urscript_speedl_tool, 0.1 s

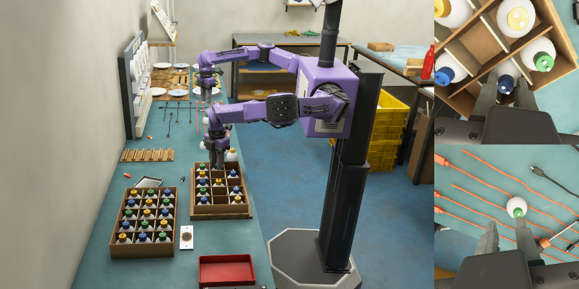R -51 636 1823, 0 100 0, -67 0 74, 27. L 4 716 1282, 0 100 0, -73 0 69, 27. Base. Camera 778, 0 44 90, 100 -1 0

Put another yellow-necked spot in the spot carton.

speedl(in_tool([0.000, 0.000, 0.000, 0.00, 0.00, 0.00]), a=5) # right
rq_move(183) # right
speedl(in_tool([0.001, 0.000, -0.069, 0.00, 0.00, 0.00]), a=5) # left
rq_move(158) # left
set_base([0.000, 0.000, 0.00])
